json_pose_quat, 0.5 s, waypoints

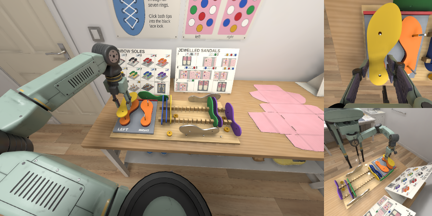R 636 225 111, 0 0 -100, 0 -100 0, 46. Base. Head 3 45. Camera 237 4 496, 71 4 -71, 5 -100 0
{"arm": {"position": [0.636, 0.225, 0.111], "rotation": [0.001, -1.000, 0.001, 0.001], "gripper": 0.046}, "base": [0.000, 0.000, 0.000], "head": [0.051, 0.785]}

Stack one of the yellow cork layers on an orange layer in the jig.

{"arm": {"position": [0.634, 0.225, 0.093], "rotation": [0.001, -1.000, 0.005, 0.001], "gripper": 0.037}}
